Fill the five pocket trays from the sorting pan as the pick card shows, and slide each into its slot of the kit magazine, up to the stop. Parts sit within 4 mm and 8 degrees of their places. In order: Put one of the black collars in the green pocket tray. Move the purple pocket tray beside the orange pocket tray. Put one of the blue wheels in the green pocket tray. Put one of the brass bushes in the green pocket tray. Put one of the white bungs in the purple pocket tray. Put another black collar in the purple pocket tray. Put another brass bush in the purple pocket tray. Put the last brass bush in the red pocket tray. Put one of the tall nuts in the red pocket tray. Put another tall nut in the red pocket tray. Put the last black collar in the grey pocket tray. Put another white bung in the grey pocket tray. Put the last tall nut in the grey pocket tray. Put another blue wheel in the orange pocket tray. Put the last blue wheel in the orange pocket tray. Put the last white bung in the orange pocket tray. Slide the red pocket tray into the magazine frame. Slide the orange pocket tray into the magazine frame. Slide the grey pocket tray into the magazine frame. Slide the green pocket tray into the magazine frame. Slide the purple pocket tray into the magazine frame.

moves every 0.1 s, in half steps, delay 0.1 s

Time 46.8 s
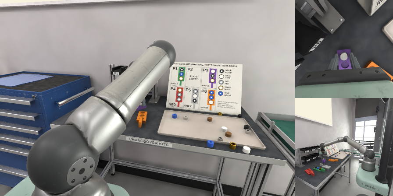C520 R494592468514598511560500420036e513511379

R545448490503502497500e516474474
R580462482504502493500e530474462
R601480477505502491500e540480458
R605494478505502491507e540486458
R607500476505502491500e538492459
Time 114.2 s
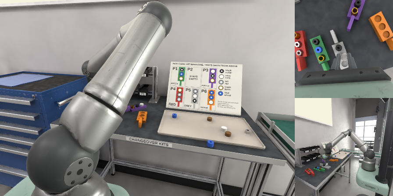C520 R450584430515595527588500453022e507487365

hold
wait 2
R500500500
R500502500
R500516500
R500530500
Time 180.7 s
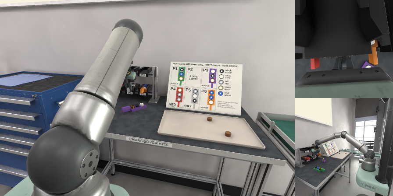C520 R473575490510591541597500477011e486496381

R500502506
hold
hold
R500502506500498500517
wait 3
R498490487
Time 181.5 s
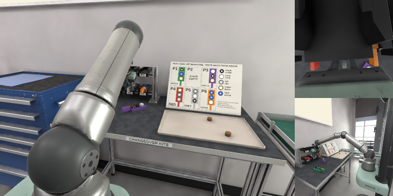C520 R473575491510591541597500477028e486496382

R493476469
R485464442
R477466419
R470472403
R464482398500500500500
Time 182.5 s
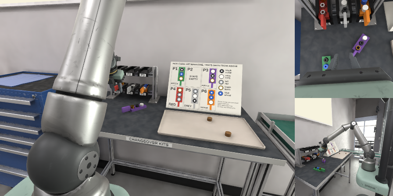C520 R460565451510590543597500478034e479467351

R461498398
R460498400500498500500
R457502402501498501500
R448518424503500500500
R435542461
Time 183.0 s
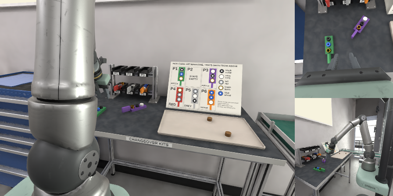C520 R449565423510589545598500479034e468458329

R429564502500500500500
R433570533501500499500
R445562544
R462548538
R477528525501498501500
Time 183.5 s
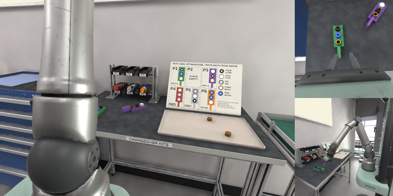C520 R431580424511588547598499478034e464464346

R492512512
hold
hold
hold
hold
R500522506e502512521
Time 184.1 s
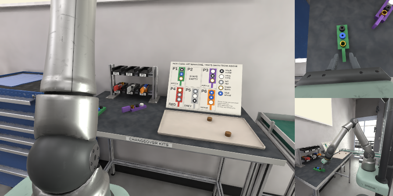C520 R429584427510588547598500479034e462467352

R502542513500502500500
R502542513
R500528506
R500516503
hold
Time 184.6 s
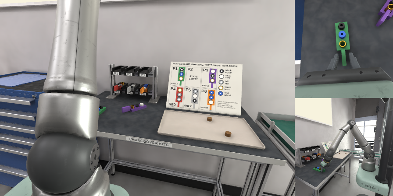C520 R429592429510588547598500478034e461471359

R501502501
R501500501500500500466
R500500500
hold
hold
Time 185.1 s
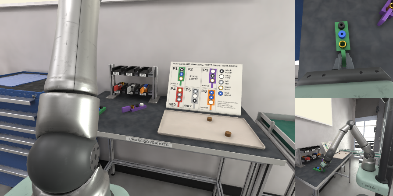C520 R429593430510588547598500478011e461472359

R500498500
R500486500
R501472501
R504458507
R506452514
R509454522501502499500
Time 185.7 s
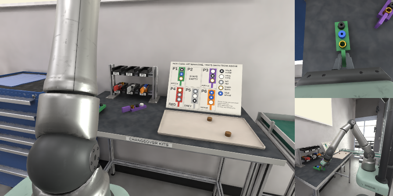C520 R429588430510588547598500478011e463469356

R509464525
R506480517
hold
hold
hold
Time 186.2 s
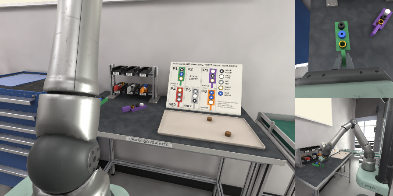C520 R431580434511588547597500477011e465468354

R505484510
R509466519
R515450528
R518442533
R518438536
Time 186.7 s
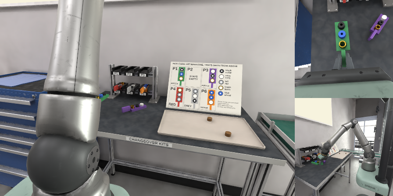C520 R433573438511587547597500477011e467467352

R517438538
R518436539501502501500
R518436539
R518436539
R518438542
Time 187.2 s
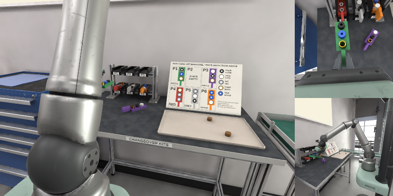C520 R438556449511588547597500477011e472466350

R520444546
R520452549
R516470542
R510484531
R505494518
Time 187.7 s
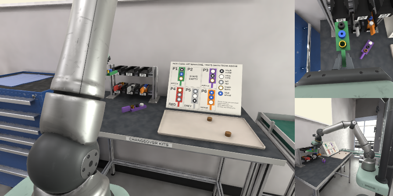C520 R443542461511588547597500477011e475469354

R503498508
hold
hold
R502502513
R504504525
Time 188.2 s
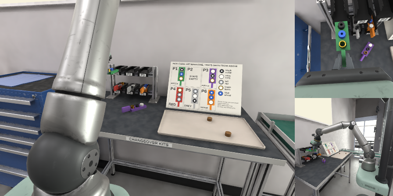C520 R444542463511587547597500477011e475470356

R505506535
R507504539
R510502545
R513502553
R515502563
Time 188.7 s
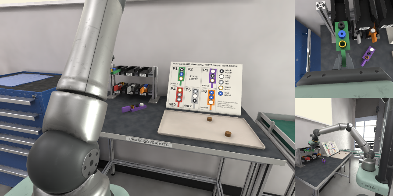C520 R446543473511587547597500477011e476475364

R517500570
R517500567
R515500563
R512500549
R507500534
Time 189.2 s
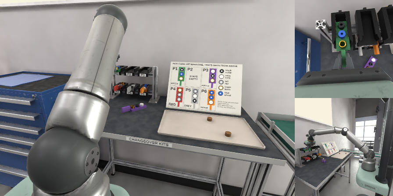C520 R450543491511588547597500477011e474489378

R505502521
R503502514
hold
hold
R502502507500498500517
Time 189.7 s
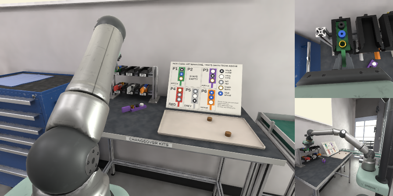C520 R451543496511588547597500476011e472493382

hold
hold
hold
R500498494
R495488479
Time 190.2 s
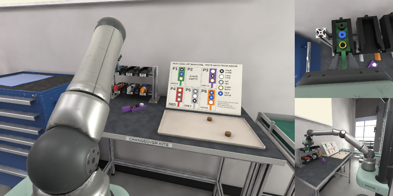C520 R451543496511588547597500477028e472494383

R491474459500502500500
R496462436500506500500e517442447
R506462418500512500500e519430430
R518468407500520500500e513428422
R526478404500528500506
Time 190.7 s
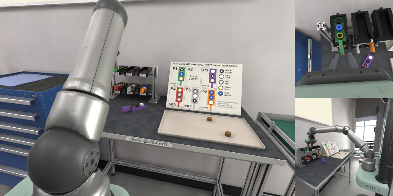C520 R451536483513587547596500472028e476481371

R533484405497532500500
R538488407497532500500
R538506412499534501500
R540528419500534500500
R536558444499530499500
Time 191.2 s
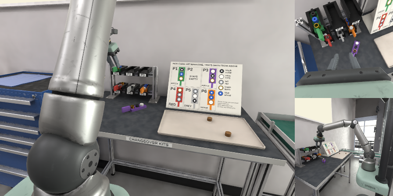C520 R461534455527587541582501443034e474464346

R530582468497524500500
R522598488497520500500
R515600498500516500500
R513600504500514500500
R514600505500512500500
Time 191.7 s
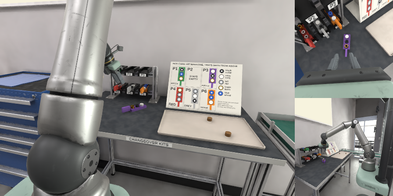C520 R467555449534587534570500429034e474467351

R514600505500512500500
R512592505500512500500
R510574504500510500500
R507552501500506500500
R503526500
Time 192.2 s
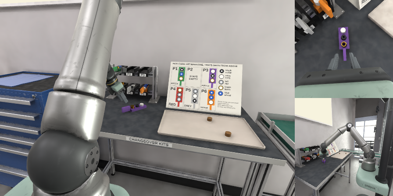C520 R471581450538588530561500421034e474475364

hold
hold
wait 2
R500500500
R503512503
R507534507
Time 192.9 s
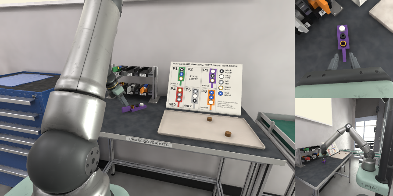C520 R471584450538588529561500421034e473477366

R509542508e508522524
R509536505
R506522503
R501510501
hold
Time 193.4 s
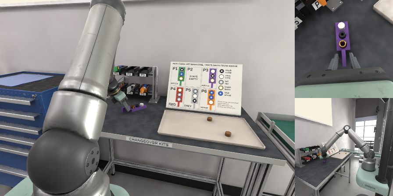C520 R473593452538588529561500421034e474481371

hold
R500500500500500500466
hold
hold
hold
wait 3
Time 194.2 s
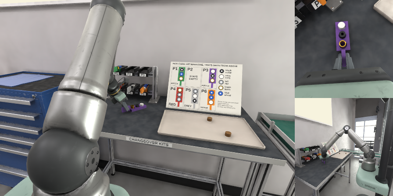C520 R473593452538588529561500421011e474481371

hold
R500498500
R500486500
R503472500
R508460500500498500500
R514452502501494499500
R523454502501490499500
